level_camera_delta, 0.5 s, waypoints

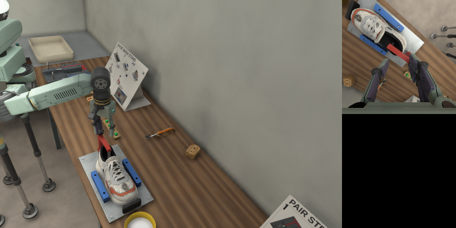R -192 694 740, 2 100 0, -95 2 32, 50. Base. Camera 916, 8 61 79, 99 -13 0

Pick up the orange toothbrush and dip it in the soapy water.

R500501500500500500500 B565415492
